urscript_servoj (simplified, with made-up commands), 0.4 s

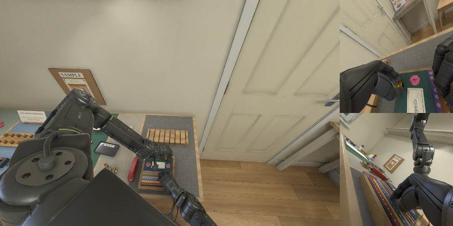R joints 11 9 -75 77 -23 7 35, 271 205 39, 17 62 -76, 20 73 65, 0, tips 7 35 101, 17 36 103, 4 43 106, -11 40 102, -23 40 92. L joints 66 61 -127 112 -9 -32 93, 376 235 50, 0 0 -100, -90 43 1, 12, tips 13 -26 104, 19 -50 104, 5 -50 103, -8 -34 50, -18 -34 45. Torso joints 868. Base. Head 33 46. Camera 118 46 740, 58 38 -72, 54 -84 0
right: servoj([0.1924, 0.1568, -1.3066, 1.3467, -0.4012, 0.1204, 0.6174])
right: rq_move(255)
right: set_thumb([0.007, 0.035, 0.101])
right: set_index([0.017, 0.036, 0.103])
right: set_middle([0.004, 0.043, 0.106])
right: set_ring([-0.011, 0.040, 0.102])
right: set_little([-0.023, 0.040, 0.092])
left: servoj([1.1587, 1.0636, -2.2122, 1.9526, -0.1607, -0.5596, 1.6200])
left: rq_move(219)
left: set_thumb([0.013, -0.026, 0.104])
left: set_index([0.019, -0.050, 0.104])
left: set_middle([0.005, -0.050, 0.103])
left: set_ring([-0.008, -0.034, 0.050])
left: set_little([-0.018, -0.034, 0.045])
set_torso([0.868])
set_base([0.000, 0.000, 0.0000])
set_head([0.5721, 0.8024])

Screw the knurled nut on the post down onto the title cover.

right: servoj([0.1939, 0.1577, -1.3082, 1.3454, -0.3990, 0.1213, 0.6207])
right: set_thumb([0.007, 0.035, 0.102])
right: set_index([0.017, 0.035, 0.103])
right: set_middle([0.004, 0.039, 0.105])
right: set_little([-0.023, 0.039, 0.092])
left: servoj([1.3970, 0.8947, -2.4200, 1.6082, -0.4223, 0.4149, 1.1597])
left: rq_move(255)
left: set_thumb([0.014, -0.044, 0.097])
left: set_index([0.019, -0.044, 0.102])
left: set_middle([0.004, -0.045, 0.101])
left: set_ring([-0.008, -0.035, 0.047])
left: set_little([-0.018, -0.035, 0.043])
